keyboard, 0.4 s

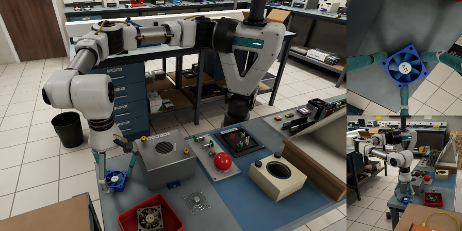R -173 515 420, 0 100 0, -90 0 -43, 62, tips 0 -39 198, 30 18 199, -33 20 199. Camera 531, 0 56 83, 100 0 0

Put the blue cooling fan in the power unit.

> d4 r49 w2 k6 q1 j3 x15
